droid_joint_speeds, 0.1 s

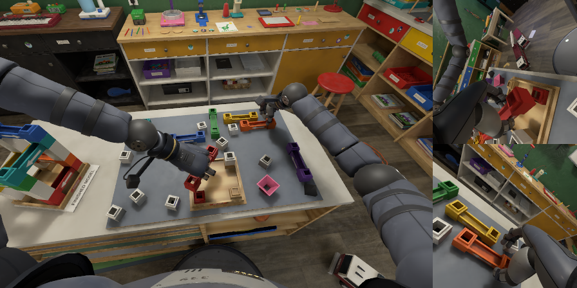R joints 52 26 -49 73 37 -64 23, 689 -170 70, 0 0 -100, 98 19 1, 49, tips 15 15 125, 24 78 126, 7 79 126, -10 40 66, -22 39 59. L joints 115 39 -143 128 93 -8 -45, 384 71 120, 35 -13 -93, 36 93 0, 22, tips 15 -26 124, 24 -63 126, 6 -64 125, -10 -43 56, -22 -42 51. Torso joints 627. Base. Head 4 53. Camera 124 3 610, 60 4 -80, 7 -100 0

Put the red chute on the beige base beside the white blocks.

[-0.02, 0.04, 0.02, 0.02, 0.04, 0.02, -0.02, 0.49, 0.000, 0.000, 0.000, 0.000, 0.000, 0.000, 0.000, 0.000, 0.000, 0.000, 0.000, 0.000, 0.000, 0.000, 0.000, -0.45, 0.14, 0.62, -0.14, 0.70, -0.66, -1.04, 0.92, 0.000, 0.000, 0.000, 0.000, 0.000, 0.000, 0.000, 0.000, 0.000, 0.000, 0.000, 0.000, 0.000, 0.000, 0.000, -0.003, 0.000, 0.000, 0.00, 0.00, 0.00]
